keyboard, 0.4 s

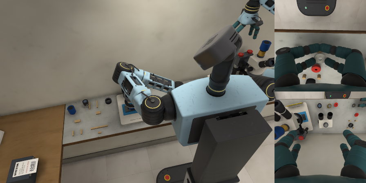R 486 585 883, 0 100 0, -98 0 -19, 101, tips 18 -59 131, 19 59 131, -19 59 131, -19 -59 131. L 158 995 720, 1 100 1, -98 1 -19, 0, tips 19 5 107, 19 -6 107, -19 -17 109, -19 17 109. Base. Camera 1875, -6 73 68, 100 8 0

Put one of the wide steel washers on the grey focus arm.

L> a50 r55 w25
